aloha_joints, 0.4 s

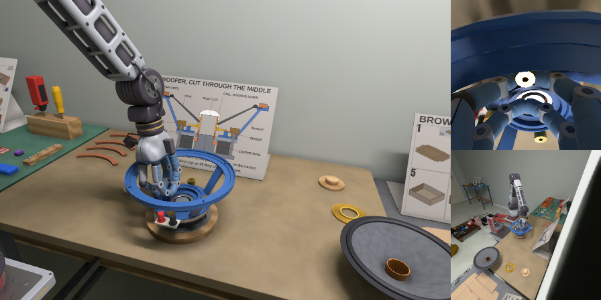R joints 32 15 130 -20 33 -5, 636 -256 81, -4 -19 -98, 98 -18 0, 12, tips 17 -14 146, 18 14 146, -18 4 145, -18 -5 145. Torso joints 330. Base. Camera 109 -533 488, 87 21 -45, 26 -96 5
[0.551, 0.255, 2.268, -0.345, 0.574, -0.084, 0.10, 0.017, -0.014, 0.146, 0.018, 0.014, 0.146, -0.018, 0.004, 0.145, -0.018, -0.005, 0.145, 0.330, 0.000, 0.000, 0.000]

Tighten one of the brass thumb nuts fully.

[0.551, 0.252, 2.267, -0.333, 0.575, -0.098, 0.07, 0.017, -0.015, 0.146, 0.018, 0.014, 0.146, -0.018, 0.004, 0.145, -0.018, -0.005, 0.145, 0.330, 0.000, 0.000, 0.000]
